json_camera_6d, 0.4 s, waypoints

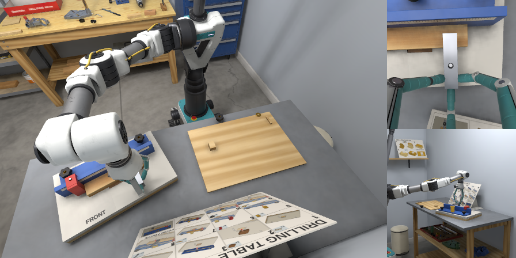R -172 170 582, -2 54 84, 100 2 1, 20, tips 0 -18 198, 16 8 198, -12 6 198. Base. Camera 654, -2 -61 -79
{"arm": {"position": [-0.172, 0.170, 0.582], "rotation": [0.011, -0.842, 0.540, 1.000, 0.022, 0.014], "gripper": 0.020, "thumb": [0.000, -0.018, 0.198], "index": [0.016, 0.008, 0.198], "middle": [-0.012, 0.006, 0.198]}, "base": [0.000, 0.000, 0.000]}

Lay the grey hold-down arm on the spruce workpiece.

{"arm": {"position": [-0.172, 0.178, 0.592], "rotation": [0.010, -0.842, 0.539, 1.000, 0.021, 0.015], "gripper": 0.004, "thumb": [0.001, -0.003, 0.193], "index": [-0.002, -0.010, 0.190], "middle": [-0.008, 0.002, 0.197]}, "base": [0.000, 0.000, 0.000]}
